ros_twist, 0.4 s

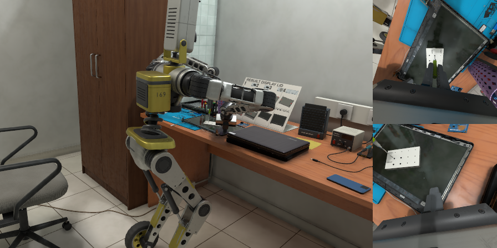R 407 46 772, 38 51 -78, 79 -61 -2, 0. L 406 210 874, -1 3 -100, 86 51 0, 10. Base. Camera -671 -1324 1320, 49 82 -29, 86 -50 4

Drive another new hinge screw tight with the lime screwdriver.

right_twist: {linear: {x: 0.000, y: 0.000, z: 0.000}, angular: {x: 0.00, y: 0.00, z: 0.00}}
right_gripper: {position: 0.000}
left_twist: {linear: {x: -0.001, y: 0.000, z: 0.029}, angular: {x: 0.00, y: 0.00, z: 0.00}}
left_gripper: {position: 0.000}
cmd_vel: {linear: {x: 0.000, y: 0.000}, angular: {z: 0.000}}
